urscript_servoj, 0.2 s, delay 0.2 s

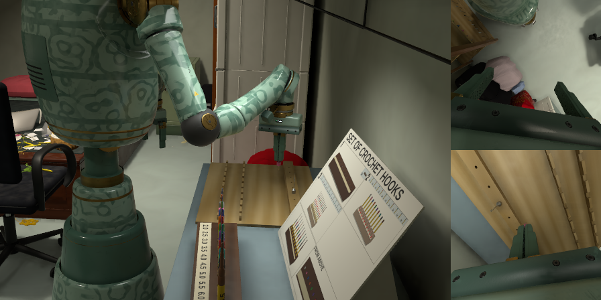R joints 4 29 4 110 86 -141 28, 354 -377 115, 2 0 -100, -56 83 -1, 1. L joints -7 3 -8 110 46 -125 53, 300 211 20, 0 0 -100, 0 100 0, 110. Torso joints 438. Base. Camera -597 -1326 566, 59 74 -31, 78 -62 2
servoj([0.0658, 0.5105, 0.0688, 1.9276, 1.4967, -2.4586, 0.4843]) # right
rq_move(252) # right
servoj([-0.1163, 0.0602, -0.1468, 1.9247, 0.7963, -2.1754, 0.9228]) # left
rq_move(0) # left
set_torso([0.438])
set_base([0.000, 0.000, 0.0000])

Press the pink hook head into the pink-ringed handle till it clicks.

servoj([-0.3521, 0.5688, 0.4299, 2.1782, 1.6436, -2.4297, 0.3462]) # right
rq_move(255) # right
servoj([-0.1169, 0.0599, -0.1472, 1.9265, 0.7956, -2.1763, 0.9235]) # left
set_base([0.000, 0.000, 0.0003])
